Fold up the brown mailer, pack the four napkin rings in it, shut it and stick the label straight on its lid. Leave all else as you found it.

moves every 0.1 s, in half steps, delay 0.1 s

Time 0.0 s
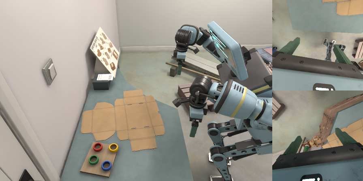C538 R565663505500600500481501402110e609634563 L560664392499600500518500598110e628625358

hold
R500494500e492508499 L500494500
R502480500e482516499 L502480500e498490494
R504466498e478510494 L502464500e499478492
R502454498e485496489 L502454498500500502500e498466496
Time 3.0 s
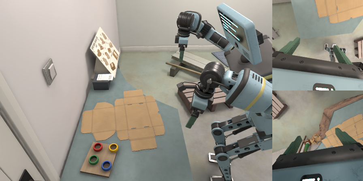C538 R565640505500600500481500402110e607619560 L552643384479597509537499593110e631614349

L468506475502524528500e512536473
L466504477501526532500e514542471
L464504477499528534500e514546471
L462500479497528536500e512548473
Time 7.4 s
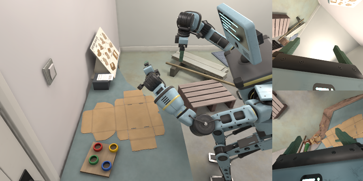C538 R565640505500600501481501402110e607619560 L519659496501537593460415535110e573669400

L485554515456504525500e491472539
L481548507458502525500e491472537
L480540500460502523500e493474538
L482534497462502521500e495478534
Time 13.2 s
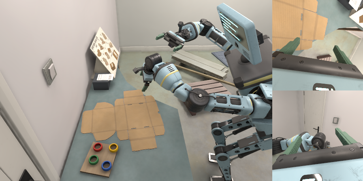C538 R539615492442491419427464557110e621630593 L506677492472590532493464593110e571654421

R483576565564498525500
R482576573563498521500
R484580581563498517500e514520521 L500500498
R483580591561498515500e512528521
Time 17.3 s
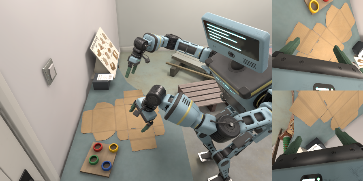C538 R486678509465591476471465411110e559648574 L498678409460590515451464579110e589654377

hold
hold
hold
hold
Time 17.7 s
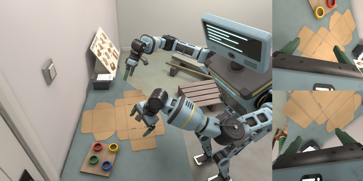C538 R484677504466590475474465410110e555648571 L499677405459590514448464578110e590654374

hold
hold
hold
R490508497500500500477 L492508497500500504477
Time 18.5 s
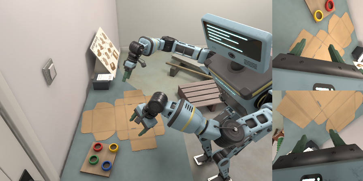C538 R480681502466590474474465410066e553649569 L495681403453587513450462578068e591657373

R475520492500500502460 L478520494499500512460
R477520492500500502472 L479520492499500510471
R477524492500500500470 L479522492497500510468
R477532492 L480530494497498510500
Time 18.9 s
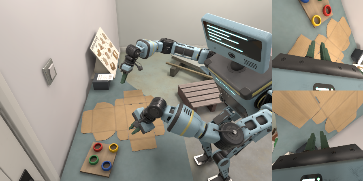C538 R474686500466590474475464410002e550651564 L490686401445583511454459579003e591661373

R478542494 L480544494499498510500
R480564496 L482564495
R484576497 L486576497
R490554499 L492552499
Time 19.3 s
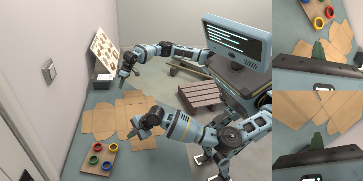C538 R470697499466590474475465410000e549655561 L487697400442580511455457578000e591666373

R498518500
hold
hold
R503524508 L496522506500502500500
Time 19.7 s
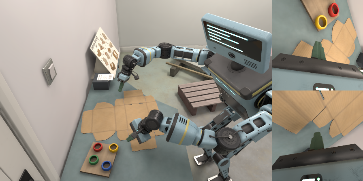C538 R469702499466590474475464410000e549658561 L486701400441580511455457578000e591669373

R507544515 L491542511
R507546517500502500500 L491544511
R505534510 L494530506
R502526504 L498522502
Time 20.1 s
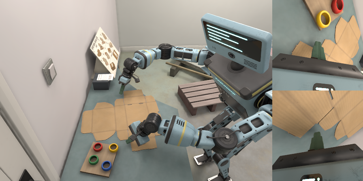C538 R470710502465590474474464410000e550661564 L484709402442580511456457579000e591672376

R500518500 L500516502
R500510500 L500510500
L500504500
hold
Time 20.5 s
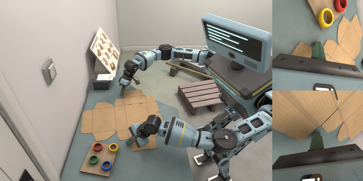C538 R471713502465590474474464410000e550663564 L484711402441580511456457579000e591673376

hold
R500506500
R500510500
hold
hold
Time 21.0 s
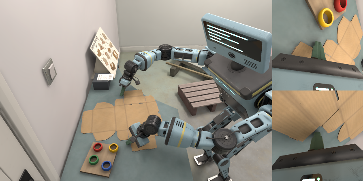C538 R471714502465590474474464410000e550663564 L484711402441580511456457579000e591673376

R512504501 L512504501
R526502504 L528504504500502498500
R546502506e515492533 L548504506500502494500
R560502507e525492544 L560504507501500488500
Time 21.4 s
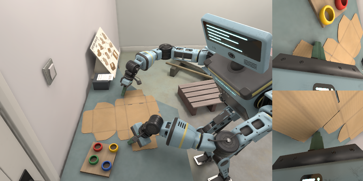C538 R476714503465590474474464410000e552662569 L489711403442581512456457579000e593675371

R564504507e527496544 L564504507501500488500
R563504509e527498542 L564504507501500488500
R563504509e527500540 L564504507501500488500
R564504507e525498536 L564504507503500488500
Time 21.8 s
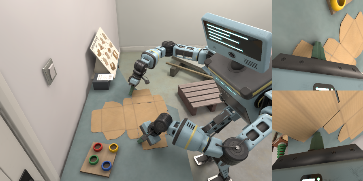C538 R488714505465590474474464410000e557662576 L501711405448585512453460579000e598675365

R566504507 L564504507503500488500
R566504507 L564504507501500486500
R565504509 L563504509501500486500
R559504509 L560502507503500488500
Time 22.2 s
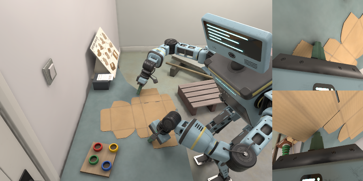C538 R503714507464590474474464410000e564661586 L517712406456589513449463578000e604676357

R538504503 L538502505
R514504501 L512502501
R500502500 L500502500
hold
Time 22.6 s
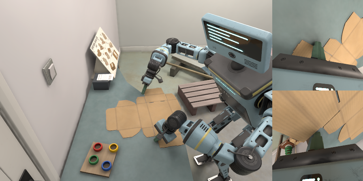C538 R508714507465590474474464410000e566662588 L522712407459590514448464578000e606676354

hold
hold
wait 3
R494464498494506494516 L506466504500500500516
R488432497489512485520 L515434509504502502521
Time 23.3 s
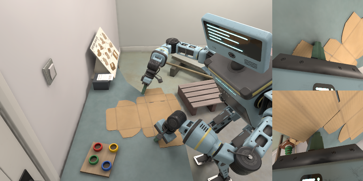C538 R508713507466590474473464411000e566661587 L522712407460590514448464578000e606675354

R488444499486516479500 L537436519515504509500
R486476497486518475505 L558466529527504512510
R484490495484520475500 L568480533531506514500
R484492497484520475505 L571480536531506514505
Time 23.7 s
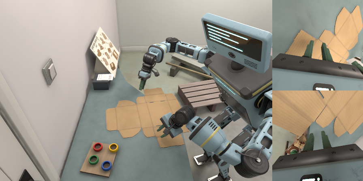C538 R505704507476592469458461418025e564659586 L530701411455586525452453574027e611675349

R486492499484520475500 L573480538531506514500
R486492499484520475504e491496489 L573482538533508515505
R486492499484520475500e491496489 L571482536533508515500
R484492497482520474505e491500489 L571482536531506514505
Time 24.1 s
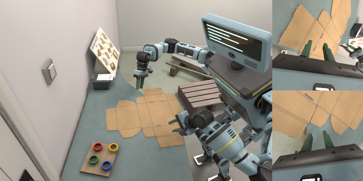C538 R502702506490591459437462432034e561659582 L548696420447570548464430561037e629683339

R484492497482520474500 L571482536531506514500
R484492499484520475504 L569486536531506514500
R486492499484520475500 L565498535531506516500
R486492497484520475505 L559512535531508516500
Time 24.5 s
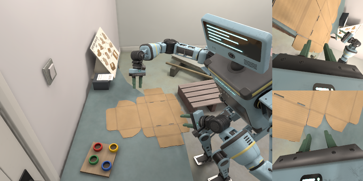C538 R498700506500586449421469448043e559660580 L563693428442550565475414544042e644689335

R486492499484520475500 L554528532531508514500
R484492499484520477504 L548538532531506514503
R486494497484520477500 L546544532533506515500
R488494497484518475505 L544542530531508514500
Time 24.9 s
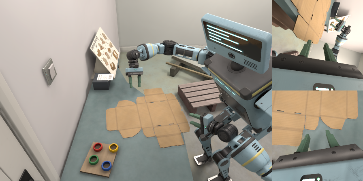C538 R495698505507578438409480464052e558662577 L575700435442527577488404524045e659697336

R490494497487514481500 L526536520523506512500
R494496498491510487500 L507528511515504507500
R496500500493508489500 L498524506514502505500
R496500500495508490500 L496524502512502505500
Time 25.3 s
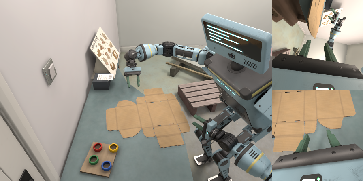C538 R493697505510572431404489474057e557663576 L579707439443510582495401509045e661697335

R496498498493508489504 L494524502512502505497
R494496498489512483500 L477520508508502505500
R494496498488516475500 L459516517506502502500
R494496496490516471500 L446508518
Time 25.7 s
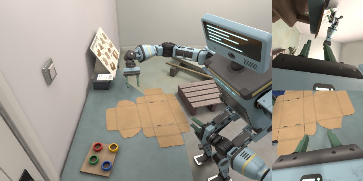C538 R492696504512565425401500483061e556665575 L576712440444501583500400501042e648692335

R494496496492514469504 L449502516500500500475
R496496496493512467500 L469500512
R498498494491512467500 L490500503500500500473
R500498494491512467500
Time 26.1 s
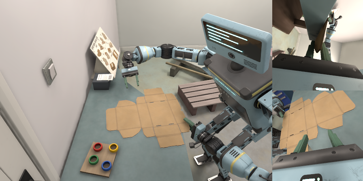C538 R491695503518558420402520492065e554666572 L567712443444500583500400500017e642693337

R502498494493512467504
R502498494493514467500
R502498494493512467500
R502500494493512467500
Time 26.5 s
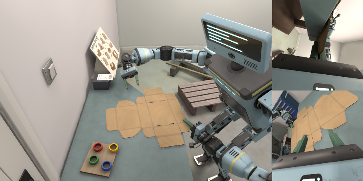C538 R492695502523547415410543500069e553668570 L567713443445500583500400500003e642693337

R500500494493512467503
R500498496493514467500e502506500 L500498500
R502498494491514467500 L500492500
R502500494491512467500 L500468500
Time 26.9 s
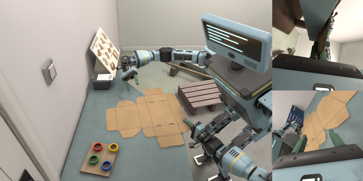C538 R492695501525536410424565505072e553670568 L567712443444500583500400500002e642693337

R502500494493512467504 L500446500
R502498494493512467500 L502434500
R502498496493512467500 L500432500
R502498494493512467500 L494438494
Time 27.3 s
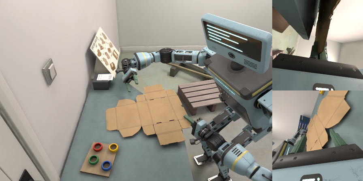C538 R492694499524523405446584507076e554673570 L567701443444501583499400500002e646695337

R502500494493514467504 L491448489
R502500496492510473500 L487464485
R500500498494508479500 L483478483
R500498496495508484500 L480486478
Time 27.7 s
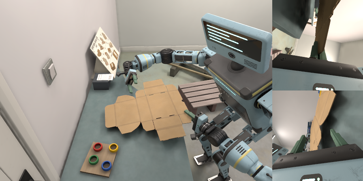C538 R493694499519513403466594505080e556676572 L565691440444500583500400500002e643686334

R502500496495508482500 L484488479
R502500496494508475500
R502498494492510471504 L496498496
R500498494493512467500e513500517
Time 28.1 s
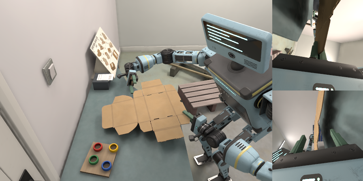C538 R493694497515506401483598503082e558677575 L562689437444500583500400500002e640676332

R500498496494512469500
R500500498495508484500
R502502500498502496500 L502500500
hold
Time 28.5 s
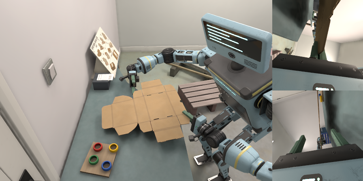C538 R493694497508500400500600500084e560677577 L562689437444500583500400500002e640676332

hold
R500500500500500500500
hold
hold
R502500500
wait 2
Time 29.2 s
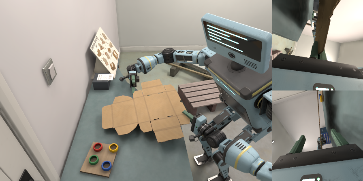C538 R494694497508500400500600500084e560677577 L562689437444500583500400500002e640676332

R500500494500500500497
R507500468500494500500
R513502441500486500496
R516502427500482500500
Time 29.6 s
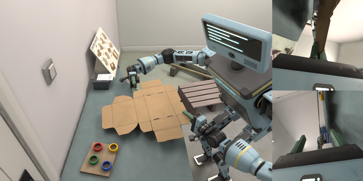C538 R495694490513500401500600500078e558678573 L562689437444500583500400500002e640676332

R516502427500482500500
R516500429500484500500
R515500433500486500500
R509500459500490500500
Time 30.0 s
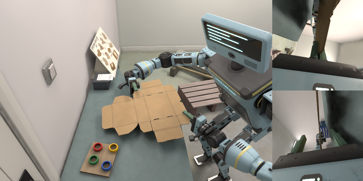C538 R499694475526500403500600500078e552680562 L562689437444500583500400500002e640676332

R501500486500496500497
hold
R500500502500502500475
hold
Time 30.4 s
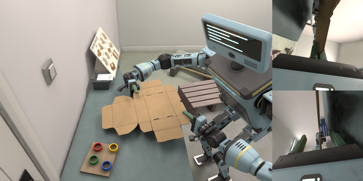C538 R499694473527500404500600500068e551680560 L562689437444500583500400500002e640676332

hold
hold
R500500500500500500475
hold
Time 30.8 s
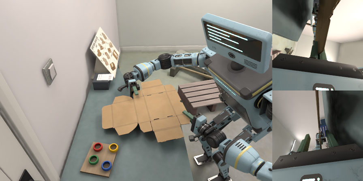C538 R499694473527500404500600500036e551680561 L562689437444500583500400500002e640676332

hold
hold
R500500500500500500474
hold
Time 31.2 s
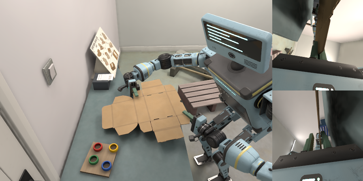C538 R499694473527500404500600500018e551680561 L562689437444500583500400500002e640676332

hold
hold
hold
hold
R502496500499500516505 L498502500503500488505
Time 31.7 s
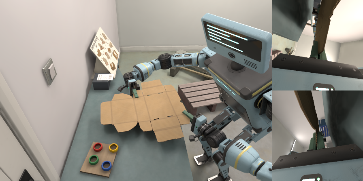C538 R499694473527500404501600500002e551680561 L562689437444500583500400500002e640676332

R502490500496500530500 L498504500506500472500
R504488500495498536500e500488506 L498504500507500466500
R504490498495498536500 L496504500507500466500
R506490500495498536500 L496502500505500464500
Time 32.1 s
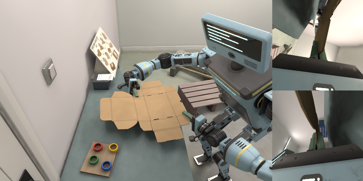C538 R499693473526502404484599497002e552679562 L562690437445507583484401497003e639672332

R506492500495498536500 L496500502505500464500
R508496501495498538500 L494500502505500464500
R508498499495498538500 L492502499505500462500
R508500499493500536500 L492502499505500462500
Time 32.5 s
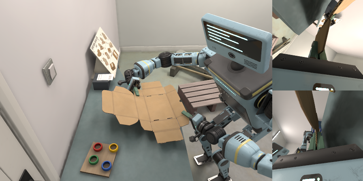C538 R500691473525506403455589494002e553678565 L561689437449518584457410492003e633653333

R510500501493500536500 L490504499505500462500
R510500501495500536500 L490506499505500462500
R510504499495500536500 L490508499505500464500e467426541
R510506499495498534500 L488508499505500464500e473440536
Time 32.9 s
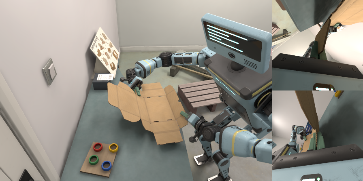C538 R502691474523508403434574490002e555679568 L559690436455527585435425489003e627634341

R512508501495498534500 L488508501505500464500e473452536
R514510501493500536500 L488512501503500464500e471456540
R514512501493500536500 L488514501503498464500e471464540
R512512501495498534500 L488514499505498464500e471476536
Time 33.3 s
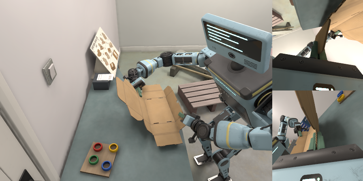C538 R504693474521510403419557488002e556681570 L557692436463534586419442488003e622627347

R514514499495498534500 L486516499505500464500e471484532
R514516501495500536500 L486518499505500464500e472494526
R514518501495500536500 L488518501505498464500e474504520
R514516501495498532500 L488520501505498466500e475512516
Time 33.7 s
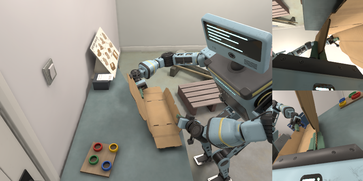C538 R507696474518511402406530486002e559684574 L554695435474540588406469486003e615623354

R512518501496498530500 L488520499505500468500e477512514
R512518501496500530500 L488518499504500472500e477514514
R510518501496500528500 L490518499504498474500e479514512
R506514500 L494516502503498484500e486518503
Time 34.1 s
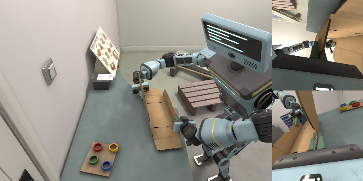C538 R509700475516512402402511485002e561686575 L552699435482542589402489486003e611625357

R504514500500500506500 L498514502500500494500e494520494
L500508500e498514494
Le500504498
hold
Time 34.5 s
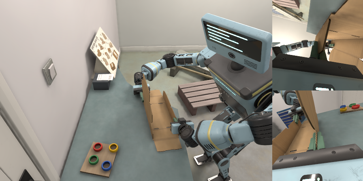C538 R510703475515512402401503485002e562687576 L551701435485542590401496485003e610628356

hold
L500500500500500500500
hold
hold
hold
L500500500
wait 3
L500500500500500500523
hold
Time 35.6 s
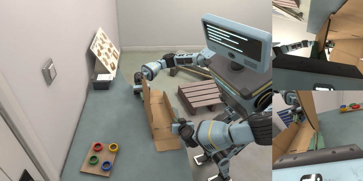C538 R510703475515512402401503485002e562687576 L552701435485542590401495485003e610628356

hold
R500502500500498500500
L498500502498498498511
L496502506490494495500
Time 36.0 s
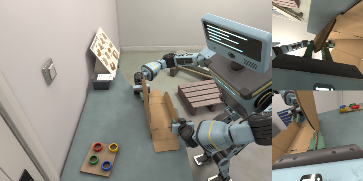C538 R510703475515512402401504486002e562687576 L552701435485542590401495485033e610628356

R502500500 L493504511483492493500
L489504515475488490500e493456540
L487500517471484490500e494452546
L484498519471482490500e496450550
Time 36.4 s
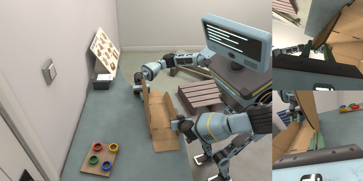C538 R510703475515512402401504486002e562687576 L550702437481555581402499478037e609622362

L482498519475478490500e494456554
L476496518483472493500
L469494518490470501500
L459492517497480516500
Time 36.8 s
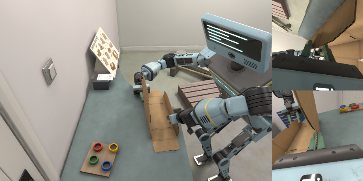C538 R510703475515512402401503486002e562687576 L546701442472569567408500461037e608612372

L453492514500492528500
L459498505497498536500
L472504500495498538500
L480510498491498537500e499588432
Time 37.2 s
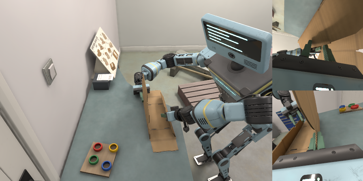C538 R510703475514512402401503486002e563687576 L537700444452561563413477456037e607622364

L480512496489496535500
L482516495485496535500e500600448
L485514493486496531500e501596460
L489514493491496517500e500560480
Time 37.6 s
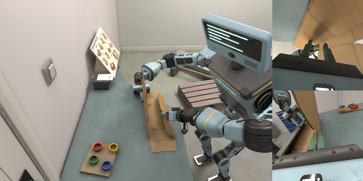C538 R510703475513512402401503487002e563687576 L534701443438554557422455457037e607636356

L492514495496496506500
hold
hold
hold
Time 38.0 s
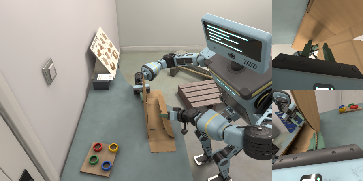C538 R510703475513512402401503487003e563688576 L534701443435552555425450457037e607643353

hold
hold
Le498520496
Le501544490
